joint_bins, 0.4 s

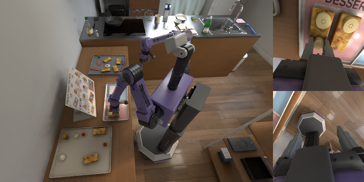R joints 151 53 54 123 -20 -105 91, 379 -191 278, 0 0 -100, 0 -100 0, 94. L joints 151 -12 0 133 36 -24 22, 366 231 46, -1 0 -100, 63 -78 -1, 27. Torso joints 669. Base. Camera -46 565 1044, 33 -50 -80, -82 -57 2

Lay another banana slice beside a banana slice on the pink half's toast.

128 128 128 128 128 128 128 255 126 128 128 128 128 129 127 68 128 128 128 128
